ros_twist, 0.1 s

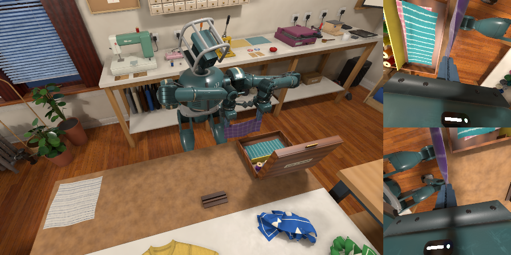R 299 66 164, 1 0 -100, 100 1 1, 2. L 304 256 171, 0 2 -100, -100 0 0, 2. Base. Camera 979 -260 864, -71 13 -69, 24 97 -6

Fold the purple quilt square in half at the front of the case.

right_twist: {linear: {x: 0.000, y: 0.000, z: 0.000}, angular: {x: 0.00, y: 0.00, z: 0.00}}
right_gripper: {position: 0.005}
left_twist: {linear: {x: 0.000, y: 0.000, z: 0.000}, angular: {x: 0.00, y: 0.00, z: 0.00}}
left_gripper: {position: 0.005}
cmd_vel: {linear: {x: 0.000, y: 0.132}, angular: {z: 0.00}}
